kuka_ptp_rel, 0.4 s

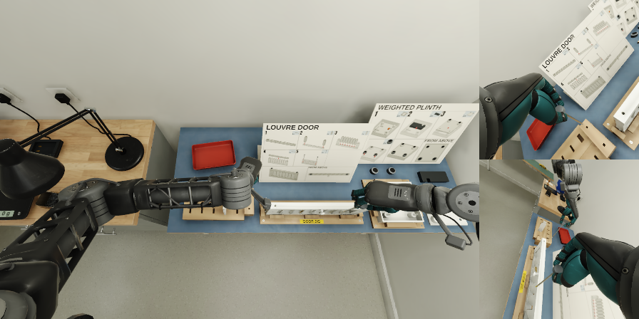R joints 17 71 -28 113 101 -66 -60, 416 -292 1140, 1 0 -100, 12 99 0, 14, tips 14 31 124, 22 60 126, 4 61 125, -10 43 56. L joints 34 31 -70 116 9 -84 69, 436 35 1056, -1 0 -100, -100 8 1, 14, tips 15 -31 126, 20 -61 126, 3 -60 126, -10 -43 56. Torso joints 592. Base. Head 16 67. Camera 216 16 1731, 38 10 -92, 27 -96 0

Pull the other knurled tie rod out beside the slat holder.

R: PTP_REL {A1 -2.24, A2 1.72, A3 -2.14, A4 9.73, A5 -8.54, A6 8.41, A7 15.70}
R: GRIP(0.1)
R: SET_middle({middle_x -1.4, middle_y -1.8, middle_z 0.3})
L: PTP_REL {A1 -1.41, A2 -0.19, A3 -0.83, A4 -2.49, A5 -1.82, A6 2.81, A7 0.56}
L: GRIP(0.0)
